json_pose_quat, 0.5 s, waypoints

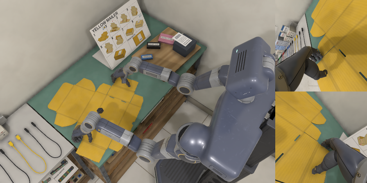R 662 -31 801, -10 -4 -99, 96 27 -10, 93, tips 15 -6 125, 21 100 125, 4 104 125, -12 100 122, -28 100 105. L 570 375 803, -28 17 -95, -94 -27 23, 46, tips 15 -17 124, 21 -78 126, 4 -77 125, -12 -78 122, -28 -80 110. Base. Camera 55 555 2039, 33 -41 -85, -78 -63 0
{"right": {"position": [0.662, -0.031, 0.801], "rotation": [0.029, -0.602, -0.796, 0.044], "gripper": 0.093, "thumb": [0.015, -0.006, 0.125], "index": [0.021, 0.100, 0.125], "middle": [0.004, 0.104, 0.125], "ring": [-0.012, 0.100, 0.122], "little": [-0.028, 0.100, 0.105]}, "left": {"position": [0.570, 0.375, 0.803], "rotation": [0.017, 0.778, -0.606, -0.164], "gripper": 0.046, "thumb": [0.015, -0.017, 0.124], "index": [0.021, -0.078, 0.126], "middle": [0.004, -0.077, 0.125], "ring": [-0.012, -0.078, 0.122], "little": [-0.028, -0.080, 0.110]}, "base": [0.000, 0.000, 0.000]}

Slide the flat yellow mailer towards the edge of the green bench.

{"right": {"position": [0.576, -0.063, 0.798], "rotation": [0.038, -0.657, -0.751, 0.048], "gripper": 0.090, "thumb": [0.015, -0.006, 0.124], "middle": [0.004, 0.098, 0.126]}, "left": {"position": [0.544, 0.346, 0.801], "rotation": [0.010, 0.732, -0.660, -0.170], "thumb": [0.015, -0.016, 0.124], "index": [0.022, -0.078, 0.126], "middle": [0.004, -0.077, 0.124], "little": [-0.028, -0.081, 0.109]}}
